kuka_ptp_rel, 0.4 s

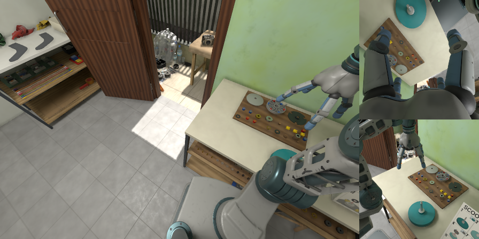R joints 24 -17 -8 94 0 94 -97, 494 -102 1152, 0 0 -100, 0 100 0, 160, tips 0 -93 158, 93 0 158, 0 93 158, -93 0 158. Torso joints 582. Base. Camera 6 192 1542, 51 23 -83, 41 -91 0

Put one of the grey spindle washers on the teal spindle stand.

PTP_REL {A1 -0.09, A2 -0.01, A3 -0.07, A4 0.11, A5 -0.12, A6 -0.02, A7 0.22}
SET_base({forward 11.0, left -0.7, turn_left -7.12})
